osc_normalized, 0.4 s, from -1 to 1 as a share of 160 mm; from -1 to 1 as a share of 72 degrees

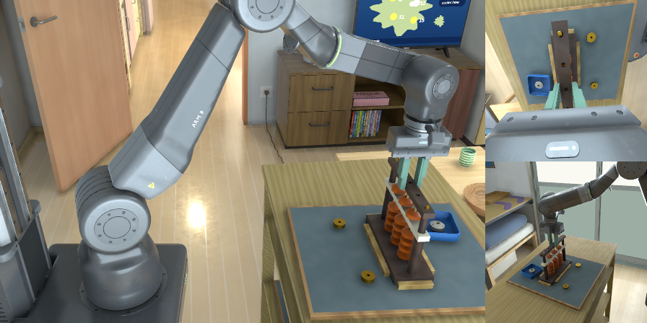R 638 150 994, 1 0 -100, -100 -4 -1, 22. Base. Camera 285 -685 1534, 1 86 -51, 100 -1 0

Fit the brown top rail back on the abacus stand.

[-0.001, -0.002, -0.035, 0.000, 0.000, 0.000, 0.70, 0.000, 0.000, 0.000]
